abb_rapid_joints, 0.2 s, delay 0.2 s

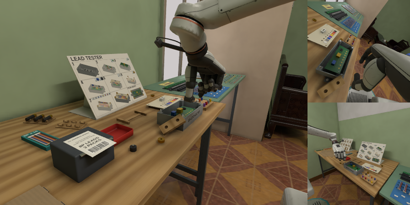R joints 1 -3 110 -70 96 80, 492 -157 125, 3 -6 -100, -16 -99 5, 28, tips 23 32 155, 24 101 156, 9 62 105, -14 57 93, -30 55 85. Torso joints 320. Base. Camera 302 471 317, 49 -82 -31, -85 -52 2
MoveAbsJ [1.1,-2.5,110.2,-69.6,96.2,79.8], vmax, fine, tool0;
g_MoveTo 28.1;
Set_thumb [23.4,32.0,154.9];
Set_index [23.7,101.0,156.3];
Set_middle [8.5,61.9,105.3];
Set_ring [-13.8,57.3,93.4];
Set_little [-30.2,55.2,84.6];
Set_torso [319.5];
Set_base [0.0,0.0,0.0];

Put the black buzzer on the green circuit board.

MoveAbsJ [-2.2,-0.8,110.8,-72.3,94.0,74.0], vmax, fine, tool0;
g_MoveTo 27.7;
Set_thumb [23.3,32.0,154.8];
Set_index [22.9,100.8,155.8];
Set_middle [8.5,61.8,105.3];
Set_little [-29.6,55.4,84.2];
Set_base [-0.1,0.0,0.0];
